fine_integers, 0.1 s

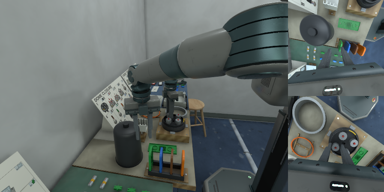R 560 -17 105, 0 0 -100, -39 92 0, 38. L 648 307 194, 0 0 -100, -94 -34 0, 40. Base. Camera 522 797 601, 21 -89 -41, -98 -21 -4
55954,-1711,10521,-6248,30767,-4,3798,64753,30704,19365,-25760,17978,70,3996,0,0,0

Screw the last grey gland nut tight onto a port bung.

56013,-1747,10539,-6459,30728,-15,3798,64748,30680,19375,-25759,17977,71,3996,-15,-4,-2
